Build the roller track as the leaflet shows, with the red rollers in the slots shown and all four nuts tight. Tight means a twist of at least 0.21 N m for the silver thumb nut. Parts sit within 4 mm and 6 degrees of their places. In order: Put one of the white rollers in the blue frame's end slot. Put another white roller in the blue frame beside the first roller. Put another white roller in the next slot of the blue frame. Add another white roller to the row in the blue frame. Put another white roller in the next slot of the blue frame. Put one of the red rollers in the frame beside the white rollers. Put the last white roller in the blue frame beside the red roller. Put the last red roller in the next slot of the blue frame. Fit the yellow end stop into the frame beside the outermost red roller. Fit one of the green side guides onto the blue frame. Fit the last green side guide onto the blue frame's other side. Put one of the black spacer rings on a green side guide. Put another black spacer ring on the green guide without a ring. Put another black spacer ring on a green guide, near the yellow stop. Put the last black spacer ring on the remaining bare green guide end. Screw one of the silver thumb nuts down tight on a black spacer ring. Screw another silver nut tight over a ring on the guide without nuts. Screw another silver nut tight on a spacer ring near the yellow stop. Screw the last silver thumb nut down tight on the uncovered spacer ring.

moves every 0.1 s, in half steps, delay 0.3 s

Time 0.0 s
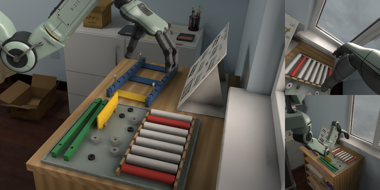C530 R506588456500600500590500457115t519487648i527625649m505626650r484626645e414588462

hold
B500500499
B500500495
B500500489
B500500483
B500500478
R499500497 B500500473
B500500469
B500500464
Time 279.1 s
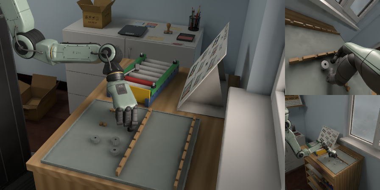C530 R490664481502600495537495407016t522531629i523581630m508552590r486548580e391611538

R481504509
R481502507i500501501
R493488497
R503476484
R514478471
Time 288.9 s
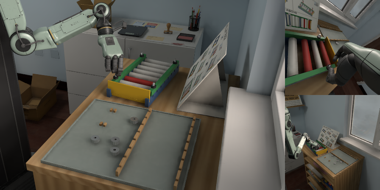C530 R474640551501600499536499407017t522531629i523582631m507552590r486548580e383612551

hold
hold
hold
Rt500497505i500503505m500500505
Rt500486515i498518516m499506525
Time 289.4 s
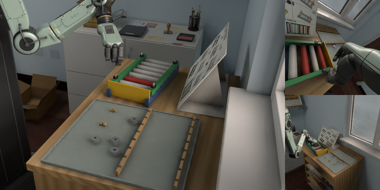C530 R474634551501600499535499407017t522531629i523582631m507552590r486548580e385612552

Rt501469519i503532518m499532550
Rt499463513i506534511m500561552
Rt499471503i507519503m502563531
Rt497486499i505507500m502535509
Rt498495499i503504499m501518500
hold
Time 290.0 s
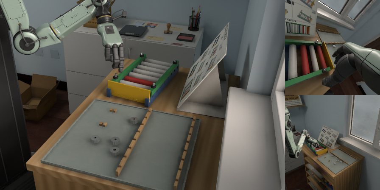C530 R474634551501600499535499407103t522492649i527621650m507607650r486548580e385612552

hold
R498500481500496500500t500502501i501498500m500497500
R495500460500492500500t500505501i500495500m500492500
R493502444500490500500t500509501i500493500m500489500
R491502434500490500500t500511501i500495499m500489500
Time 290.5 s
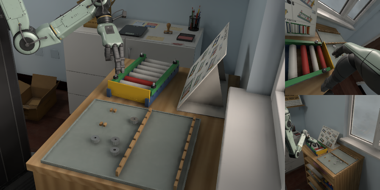C530 R474634549501600499537499407115t520487648i530621650m508624650r486548580e384612551

R492502428498488499500t500509501i501496498m500490500
R492502423498488499500t500506499i501495499m500490500
R490502422498488499500t499505498i500493499m500489499
R491502421498486499500t499507499i500491500m500489500
R491502421498486499500t500509500i500490500m500489500
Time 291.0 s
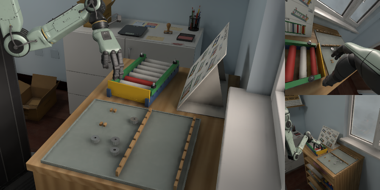C530 R472635531501600500547499411089t520501650i531610650m508607650r486548580e376613547

R491502421498488499500t500510500i500490500m500489500
R491502421498488499500t500511500i500489500m500489500
R491502421498488499500t500510500i500489500m500495500
R491502421498488499500t500510500i500494500m500496500
R491502421498488499500t500510500i500495500
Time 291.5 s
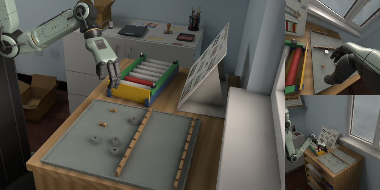C530 R469635509500600500558500418058t519514649i531595650m508589650r486548580e371614545

R491504421498488499500t500499500i500498500
R491504421498486499500t500498500i500497500m500498500r500500499
R491504421498486499500t500501500m500499500r501500500
R491504421498488499500t500503500r501500500
R491508421498488499500i500499500r500500499
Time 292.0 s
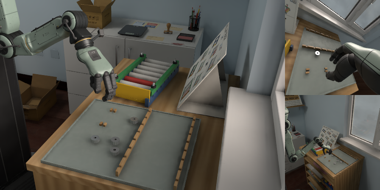C530 R467636486501600500568500427045t519522649i531586650m508585650r486548579e373613543

R492514423498488499500t500503500r499500500
R493526435498490499500t500503500
R492538446498492499500r500500501
R495546460498494499500
R498550472498496499500
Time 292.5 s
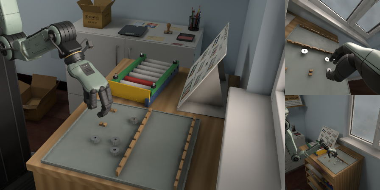C530 R465640465501600500576499435039t519526649i531585650m508584650r486548579e379613536

R500546487
R499538497
R499522502
hold
hold
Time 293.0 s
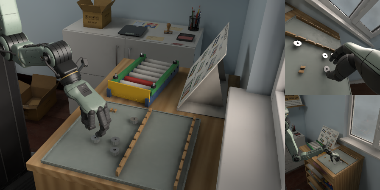C530 R464653459501600500579499438038t520527649i531584650m508584650r487548580e378613535

R501506503
R501514503
R501520503
R500522500
R500522500
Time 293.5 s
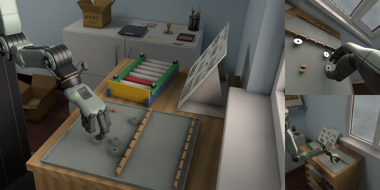C530 R464655459502600499578498438038t520527649i531584650m508584650r487548580e378613536

R500518500
R500512500
hold
hold
Rt500502500i500498500m500498500
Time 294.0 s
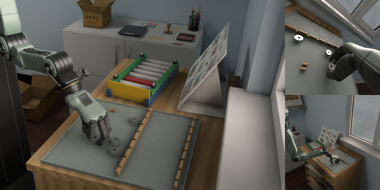C530 R464660459502600499578498438038t520527649i531584650m508584650r487548580e377613536

Rt500506500i500494500m500495500
R500500500499498502500t500509500i500491500m500492500
Rt500505500i500494500m500495500
R500500500500500500500t500505500i500494500m500495500
Rt500503499i500498499m500498499
Rt501511497i499495498m500496498r500500497
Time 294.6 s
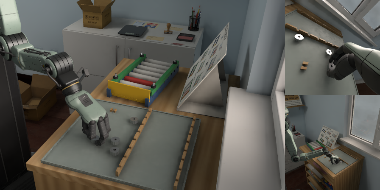C530 R464660459501600499579499439024t520534649i531577650m508578650r487548580e378613536

Rt502518494i498492497m500493496r500500496
Rt502519494i498491497m500492497
Ri499490497m500491497r500500497
R500500500r500500497
Rm499491497r500500497
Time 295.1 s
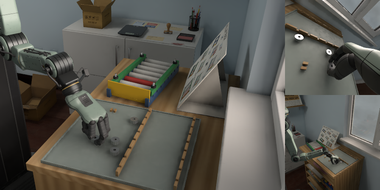C530 R464660459501600499579499438021t520537648i531576650m508577649r487548576e377613536

Rr500501497
R500498500r500501497
R500486500
R500470500r500501497
R500460500
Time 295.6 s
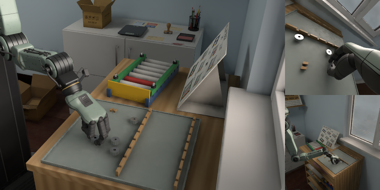C530 R464660459501600499579499438020t520537648i531576650m508576649r487549571e377613536

R502454501
R504434506500498500500i498490497r500502498
R508418515500494500500
R524428542500484500500
R542448571502474501500
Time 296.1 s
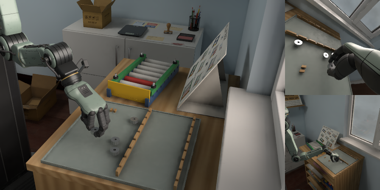C530 R464648460501600499579498439020t520537648i531576650m508576649r487551568e379612535

R549468587502470501500
R552486591502468501500
R553496594502466501500
R553498594503466499500
R553500594503466499500
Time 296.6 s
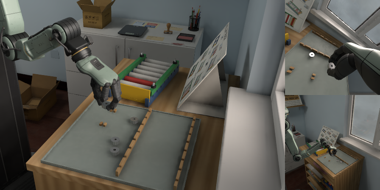C530 R475635478501600499591498459020t520537648i531576650m508576649r487552567e382612535

R555500594503466499500
R555502594501466498500
R554502596501466498500
R555500594503466499500
R555500594503466499500
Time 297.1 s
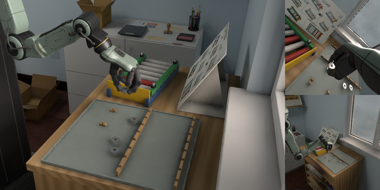C530 R490635504502600499599498490020t520537648i531576650m508576649r487552567e387611537

R555500594503466499500
R553500594503466499500
R553500594503466499500
R554500596503466499500
R555500594501466498500
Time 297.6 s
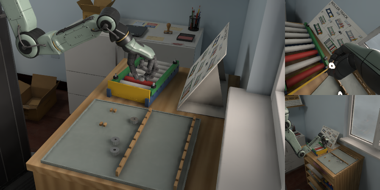C530 R506635533501600500597499525020t520537648i531576650m508576649r487552567e398609538

R555500594501466498500
R555500594503466499500
R553500594503466499500
R553500594501466498500
R553500594501466498500
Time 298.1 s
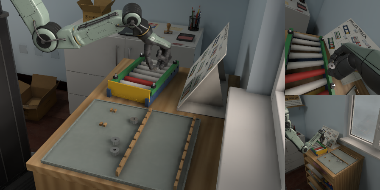C530 R521635559501600501584499555020t520537648i531576650m508576649r487552567e414603542

R554500596503466499500
R553502594503468499500
R547502579502472496500
R537504566502476496500
R533508557503480499500
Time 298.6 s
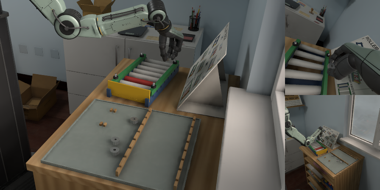C530 R535635582500600502564499577020t520537648i531576650m508576649r487552567e434589550

R523518544503486499500
R514528527501490498500
R506522510
R501506503
hold
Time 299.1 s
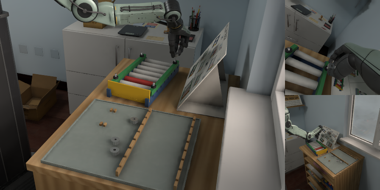C530 R543640597500600502549498587020t520537648i531576650m508576649r487552567e447576555

hold
R500502500
R503504499
R501504498501500498500
R501504498
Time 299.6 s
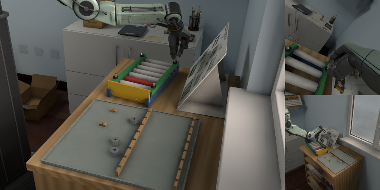C530 R543640597500600503550498587020t520537648i531576650m508576649r487552567e447576556

R499504497
R500504500
R500506500
R500506500
hold
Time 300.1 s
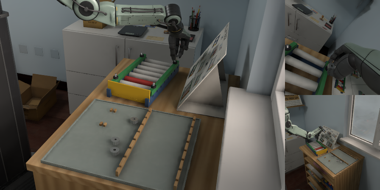C530 R543642596501600503550497587020t520537648i531576650m508576649r487552567e447576555

Rt501517496i498489497
hold
hold
R500506500t502519494
R500512500500502500500
